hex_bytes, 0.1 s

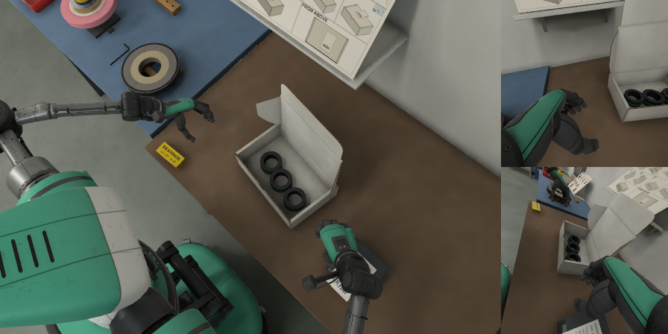R 73 1043 197, -14 99 7, -16 -10 98, 36, tips 15 21 124, 21 72 125, 4 72 126, -13 73 122, -28 74 109. L -263 1065 556, 39 87 -32, -65 1 -76, 66, tips 15 -7 125, 21 -87 126, 4 -88 126, -13 -88 122, -28 -90 109. Base. Camera 1183, -10 92 37, 99 11 0

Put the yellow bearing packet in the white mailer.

8008008008008008009FD8008008008008008008008008008008008008008008007388E381F80080080050E800800800800800800800800800800800800800800800800800800
